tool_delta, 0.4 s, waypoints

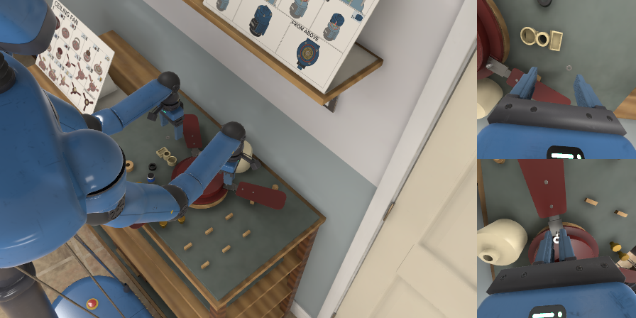R 55 1380 1032, -1 100 0, -32 0 -95, 15. L -155 1387 1249, 0 100 0, -66 0 75, 72. Base. Camera 2284, 5 78 63, 100 -6 0

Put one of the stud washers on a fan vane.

R500500515500500500495 B500500500
